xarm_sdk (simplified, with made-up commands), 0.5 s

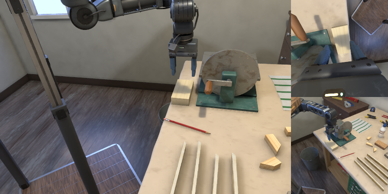R 545 -398 126, 0 0 -100, -70 71 0, 64. Camera 108 -1017 548, 33 75 -57, 88 -46 -11
arm.set_servo_cartesian([544.5, -398.0, 126.4, -179.8, 0.0, -135.2])
arm.set_gripper_position(581)

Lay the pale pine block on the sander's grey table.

arm.set_servo_cartesian([545.5, -382.0, 121.7, -180.2, 0.2, -135.2])
arm.set_gripper_position(798)
